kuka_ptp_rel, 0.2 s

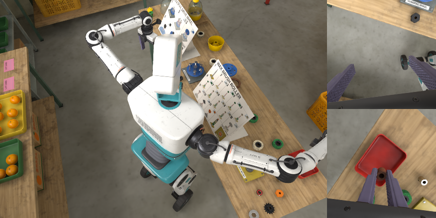R joints 102 69 -113 58 -80 83 -105, 463 -606 111, -1 0 -100, -100 -5 1, 21. L joints 3 110 3 108 111 -90 18, 355 455 240, 0 0 -100, 0 -100 0, 128. Torso joints 380. Base. Camera -318 -408 1313, 34 40 -85, 70 -71 -5

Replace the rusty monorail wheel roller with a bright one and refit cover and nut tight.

R: PTP_REL {A1 -5.04, A2 -0.95, A3 -0.06, A4 -1.67, A5 1.59, A6 -4.64, A7 -0.95}
R: GRIP(9.6)
